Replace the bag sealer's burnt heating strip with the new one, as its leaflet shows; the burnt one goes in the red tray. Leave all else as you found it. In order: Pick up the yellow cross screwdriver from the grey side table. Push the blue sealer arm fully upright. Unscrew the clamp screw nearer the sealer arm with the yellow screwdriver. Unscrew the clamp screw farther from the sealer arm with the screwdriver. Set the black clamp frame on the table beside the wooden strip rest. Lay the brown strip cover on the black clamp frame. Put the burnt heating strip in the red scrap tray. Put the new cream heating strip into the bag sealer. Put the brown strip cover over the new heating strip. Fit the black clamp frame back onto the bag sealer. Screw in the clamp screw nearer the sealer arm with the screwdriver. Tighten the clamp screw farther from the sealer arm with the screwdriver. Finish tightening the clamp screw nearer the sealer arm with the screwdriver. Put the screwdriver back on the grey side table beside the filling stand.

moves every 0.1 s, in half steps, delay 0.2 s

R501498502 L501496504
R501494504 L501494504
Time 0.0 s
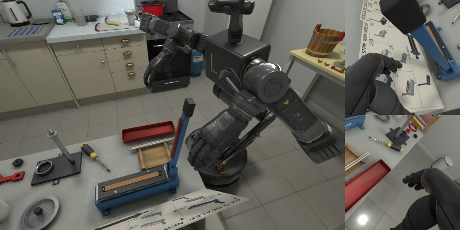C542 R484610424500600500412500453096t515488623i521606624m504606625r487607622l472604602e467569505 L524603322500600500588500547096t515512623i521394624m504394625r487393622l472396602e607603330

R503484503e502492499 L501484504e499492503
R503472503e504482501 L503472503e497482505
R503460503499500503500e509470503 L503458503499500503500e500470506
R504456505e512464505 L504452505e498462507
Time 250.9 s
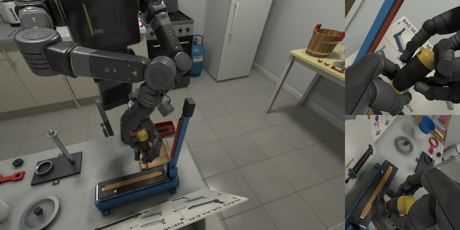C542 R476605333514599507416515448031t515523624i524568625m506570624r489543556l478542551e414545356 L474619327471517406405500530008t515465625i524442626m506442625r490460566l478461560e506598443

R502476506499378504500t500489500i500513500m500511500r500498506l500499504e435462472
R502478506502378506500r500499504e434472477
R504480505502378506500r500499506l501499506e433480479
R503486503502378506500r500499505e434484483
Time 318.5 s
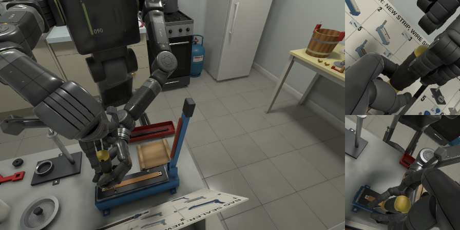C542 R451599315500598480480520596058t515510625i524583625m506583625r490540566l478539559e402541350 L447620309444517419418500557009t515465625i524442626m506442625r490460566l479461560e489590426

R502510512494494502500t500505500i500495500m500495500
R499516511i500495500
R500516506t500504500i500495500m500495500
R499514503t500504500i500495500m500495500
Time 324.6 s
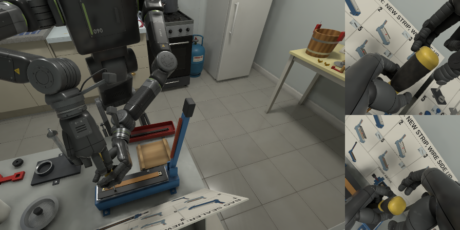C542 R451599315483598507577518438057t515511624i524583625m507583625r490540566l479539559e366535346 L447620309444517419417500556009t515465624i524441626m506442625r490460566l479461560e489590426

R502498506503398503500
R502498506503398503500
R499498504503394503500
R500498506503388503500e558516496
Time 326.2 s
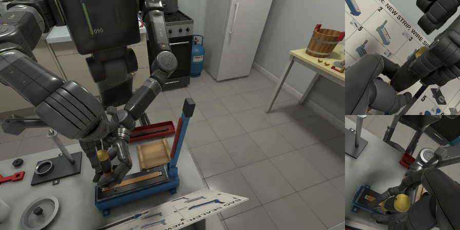C542 R451599315501598480480520596057t515511624i524583625m507583625r490540566l479539559e401542350 L447620309444517419417500556009t515465624i524441626m506442625r490460566l479461560e489590426

hold
R499502509496496499500t500505500i500496500m500496500
R497510516491494499500t500506500i500495500m500495500
R496516514i500495500
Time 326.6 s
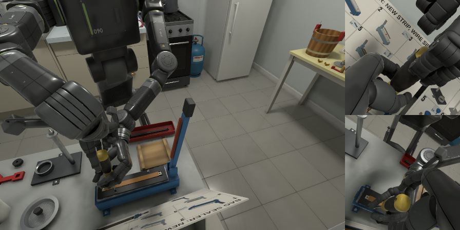C542 R451600316501598479479521595056t515511624i524582625m507582625r490540566l479539559e401542350 L447620309444517419417500556009t515465624i524441626m506442625r490460566l479461560e489590426

R498516507t500504500i500495500m500495500e499502498
R501514504t500504500i500495500m500496500
R503510501500502500500i500495500m500496500
R501506504t500503500i500496500m500496500
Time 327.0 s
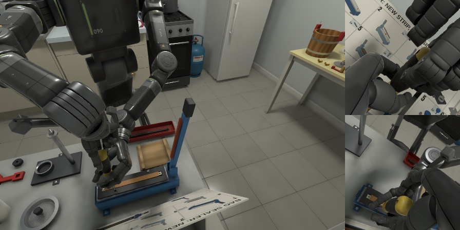C542 R450603317501597476477524594043t515518624i524575625m507576625r490540566l479539559e398543349 L447620309444517419417500556009t515465624i524441626m506442625r490460566l479461560e489590426

R499502503500502500500t500504500i500496500m500496500
R499500504500502500500i500496500m500496500
Rt500504500i500496500m500496500
R501498504500502500500t500504500i500496500m500496500
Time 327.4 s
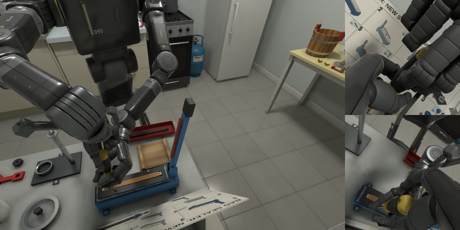C542 R451604316501597476479524595034t515522624i524570625m507571625r490540566l479539559e398543349 L447620309444517419417500556009t515465624i524441626m506442625r490460566l479461560e489590426

R501496502500510500500t500504500i500496500m500496500
R500496500501550496500t500499500i500498500m500501500
R501498496502594493500t500507498i499498499m500497499
R499500490502620493500t501515496i499495498m499494497r500500497l500500497e436510489
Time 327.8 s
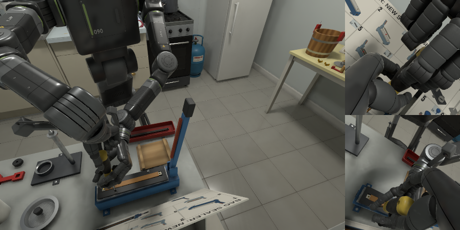C542 R451604316499597476491524597030t515523625i524567625m507569625r490540566l479539559e397544349 L447620309444517419417500556009t515465624i524441626m506442625r490460566l479461560e489590426

R501500489502626493500t502521495i499492498m499491497l501500497e424506491
R501502491502628493500i499491498e412504492
R501504497500626494500m500491498r500500497l501501498e408502495
R500504500499620496500l501501498
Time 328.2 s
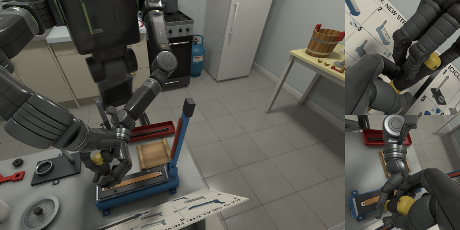C542 R450605314485598487575520563027t515525624i524566625m506568624r491540563l479539556e382545346 L447620309444517419417500556009t515465624i524441626m506442625r490460566l479461560e489590426

R500506500497614497500r500500497l500500498
R499506498497608497500r500500497l500500498e448482502
R500506500497602497500
R498506501497598499500r499501497l500501498
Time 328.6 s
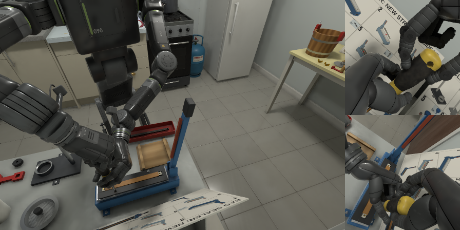C542 R451605314481598498598519501027t515525624i524566625m506568625r491540560l479540554e368543346 L447620309444517419417500556009t515465624i524441626m506442625r490460566l479461560e489590426

R497506503499596498500
R496506501497596499500
R496506501497602499500r500501499l500501499
R496506501498608501500
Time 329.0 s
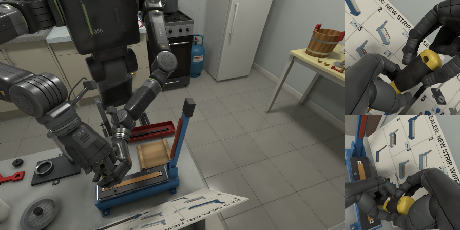C542 R450605314486599510573517433027t515525624i524566625m506568625r490541557l478541552e364539347 L447620309444517419417500556009t515465624i524441626m506442625r490460566l479461560e489590426

R497506503498614501500 Lt500499500
R497506503498620501500r500502499
R497506503497624499500e568506497
R495506504497628499500
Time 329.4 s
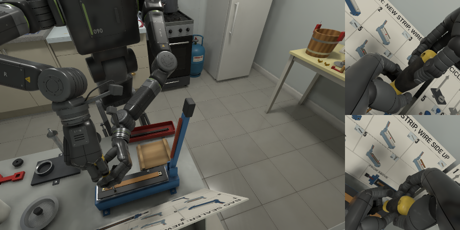C542 R450605314497599516515516402027t515525624i524566625m506568625r490542556l478542551e371539346 L447620309444517419417500556009t515465624i524441626m506442625r490460566l479461560e489590426

R495504506498628501500
R496504508498628501500e582518508
R498504507498626501500
R498504507498626501500
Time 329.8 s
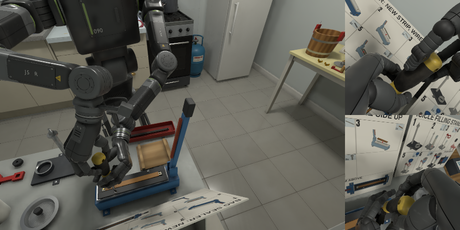C542 R450605314513599509427516433027t515525624i524566625m506568625r490543556l478542551e386541346 L447620309444517419417500556008t515464624i524441626m506442625r490460566l479461560e489590426

R499504509500608500500
R498504507500566500500
hold
hold
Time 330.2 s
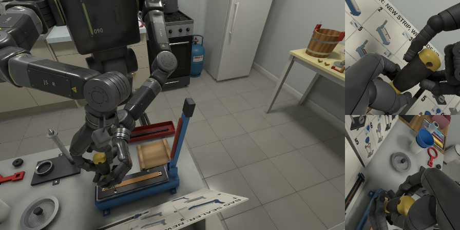C542 R450605314516599500402516486027t515525624i524566625m506568625r490543556l478542551e397545349 L447620309444517419417500556008t515464624i524441626m506442625r490460566l479461560e489590426

hold
R501498502500500500500 L501492502
hold
hold
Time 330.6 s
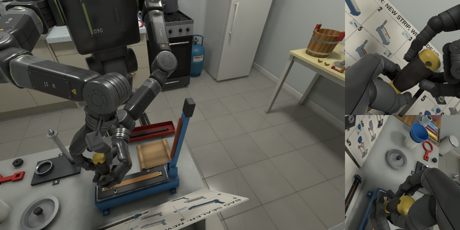C542 R450605314517599500402516487027t515525624i524566625m506568625r490543556l478542551e397545349 L447620309444517419417500556008t515464624i524441626m506442625r490460566l479461560e489590426

hold
hold
R501496504 L501492504
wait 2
R501498504
